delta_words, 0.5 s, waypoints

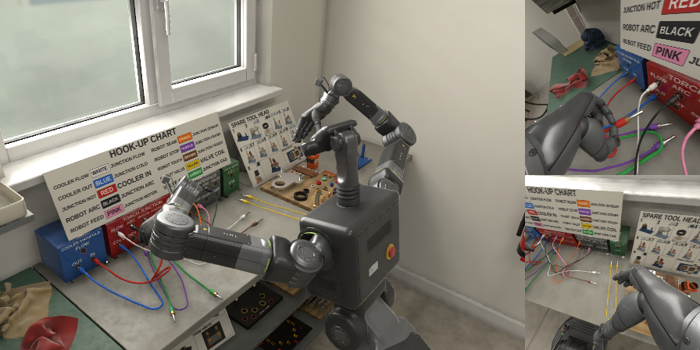R 177 644 1504, -15 79 -60, -70 34 62, 96, tips 15 -12 123, 21 106 124, 4 106 125, -13 107 122, -28 104 102. L -333 872 1162, -15 97 19, 78 0 63, 0, tips 18 -35 109, 19 -52 109, 7 -45 63, -10 -43 56, -22 -42 51. Base. Camera 974, 1 47 88, 100 -2 0

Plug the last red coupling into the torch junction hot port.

R near 1 tipaway 0t500500500 L left 23 down 69 away 41 tipnear 1 ccw 10 tipright 1 open 1t505470476i507525477m500500500r500500500l500500499 B500500500
